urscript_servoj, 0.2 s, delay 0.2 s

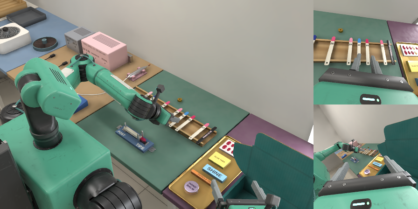R joints -6 42 65 127 -56 89 -14, 343 -440 241, 60 79 -14, 76 -61 -22, 110. L joints 87 24 -90 120 -142 88 89, 580 -3 76, 74 -12 -66, -15 -99 2, 30. Torso joints 476. Base. Camera -228 -728 1030, 54 55 -63, 69 -72 -3
servoj([-0.1121, 0.7273, 1.1303, 2.2084, -0.9691, 1.5455, -0.2417]) # right
rq_move(0) # right
servoj([1.5103, 0.4181, -1.5708, 2.0980, -2.4833, 1.5333, 1.5562]) # left
rq_move(186) # left
set_torso([0.476])
set_base([0.000, 0.000, 0.0000])

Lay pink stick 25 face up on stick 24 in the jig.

servoj([-0.1119, 0.7270, 1.1308, 2.2104, -0.9684, 1.5447, -0.2405]) # right
servoj([1.4851, 0.3065, -1.5822, 1.9713, -2.5119, 1.6347, 1.6504]) # left
set_base([0.000, 0.000, -0.0005])
